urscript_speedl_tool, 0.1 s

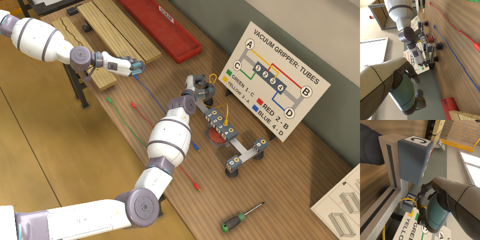R 139 1102 946, 85 30 43, -46 2 89, 0, tips 19 46 133, 35 71 137, 8 56 79. L -179 1036 1009, 58 41 70, -79 10 60, 9, tips 24 -37 133, 26 -79 136, 8 -54 92. Camera 1229, 0 83 56, 100 0 0

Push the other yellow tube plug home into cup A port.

speedl(in_tool([0.017, -0.003, 0.001, 0.00, 0.00, 0.00]), a=5) # right
rq_move(254) # right
set_thumb([0.000, 0.000, 0.000]) # right
set_index([0.000, 0.000, 0.000]) # right
set_middle([0.000, 0.000, 0.000]) # right
speedl(in_tool([0.000, -0.001, 0.000, 0.00, 0.00, 0.00]), a=5) # left
rq_move(235) # left
set_thumb([0.000, 0.000, 0.000]) # left
set_index([0.000, 0.000, 0.000]) # left
set_middle([0.000, 0.000, 0.000]) # left
